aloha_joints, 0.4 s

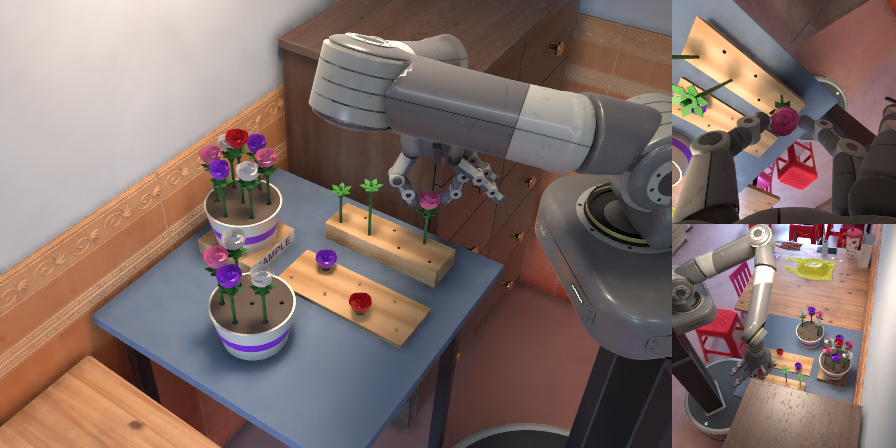R joints 3 73 -73 128 63 77 39, 233 -363 944, -4 1 -100, -99 12 4, 38, tips 0 -32 176, 30 125 157, 0 29 178, -30 124 157. Torso joints 891. Base. Camera 574 713 1827, -11 -75 -65, -99 15 0
[0.044, 1.273, -1.267, 2.237, 1.097, 1.339, 0.677, 0.25, 0.000, -0.032, 0.176, 0.030, 0.125, 0.157, 0.000, 0.029, 0.178, -0.030, 0.124, 0.157, 0.891, 0.000, 0.000, 0.000]

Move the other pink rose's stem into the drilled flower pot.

[0.044, 1.274, -1.267, 2.237, 1.097, 1.339, 0.677, 0.13, 0.000, -0.024, 0.174, 0.030, 0.112, 0.167, 0.000, 0.018, 0.175, -0.030, 0.112, 0.167, 0.891, 0.000, 0.000, 0.000]
